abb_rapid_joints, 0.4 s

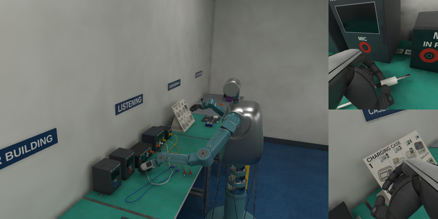R joints 13 48 11 131 26 -75 102, 522 -382 1086, 72 42 -55, 50 -87 0, 7, tips 18 31 106, 18 63 108, 6 44 74. L joints 34 50 -32 74 39 -35 70, 610 435 828, 37 -40 -84, -74 -67 0, 2, tips 17 -34 106, 19 -58 107, 6 -44 65. Torso joints 314. Base. Camera -94 1818 1710, 36 -90 -26, -93 -38 1
T_ROB_R: MoveAbsJ [12.5,48.4,10.7,130.9,25.6,-74.7,102.0], vmax, fine, tool0;
T_ROB_R: g_MoveTo 7.3;
T_ROB_R: Set_thumb [17.9,30.9,106.0];
T_ROB_R: Set_index [18.0,62.9,107.5];
T_ROB_R: Set_middle [6.2,43.5,74.3];
T_ROB_L: MoveAbsJ [33.8,49.7,-32.4,73.5,38.8,-35.4,69.9], vmax, fine, tool0;
T_ROB_L: g_MoveTo 1.6;
T_ROB_L: Set_thumb [17.2,-34.3,105.8];
T_ROB_L: Set_index [18.6,-58.1,107.5];
T_ROB_L: Set_middle [6.4,-43.5,65.2];
Set_torso [314.0];
Set_base [0.0,0.0,0.0];

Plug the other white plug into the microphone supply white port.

T_ROB_R: MoveAbsJ [12.5,48.4,10.6,130.8,25.5,-74.6,102.0], vmax, fine, tool0;
T_ROB_R: g_MoveTo 7.7;
T_ROB_R: Set_thumb [18.2,30.5,106.6];
T_ROB_R: Set_index [18.0,63.0,107.6];
T_ROB_R: Set_middle [5.4,43.8,74.1];
T_ROB_L: MoveAbsJ [23.3,48.1,-25.4,98.7,14.8,-59.4,98.1], vmax, fine, tool0;
T_ROB_L: g_MoveTo 0.0;
T_ROB_L: Set_thumb [18.1,-41.3,102.8];
T_ROB_L: Set_index [19.5,-51.1,104.6];
T_ROB_L: Set_middle [6.4,-44.6,62.9];
